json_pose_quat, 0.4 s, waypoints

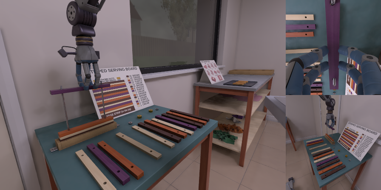R 840 -40 1050, 2 2 -100, 96 -29 1, 16, tips 18 -15 145, 18 16 145, -18 16 145, -18 -16 145. Base. Camera 385 331 1132, 48 -85 -23, -87 -49 -4
{"arm": {"position": [0.840, -0.040, 1.050], "rotation": [0.001, -0.803, -0.596, -0.014], "gripper": 0.016, "thumb": [0.018, -0.015, 0.145], "index": [0.018, 0.016, 0.145], "middle": [-0.018, 0.016, 0.145], "ring": [-0.018, -0.016, 0.145]}, "base": [0.000, 0.000, 0.000]}

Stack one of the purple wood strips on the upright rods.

{"arm": {"position": [0.840, -0.039, 0.971], "rotation": [0.003, -0.803, -0.595, -0.001], "gripper": 0.001, "thumb": [0.018, 0.006, 0.135], "index": [0.018, -0.014, 0.129], "middle": [-0.018, -0.014, 0.129], "ring": [-0.018, 0.015, 0.129]}}
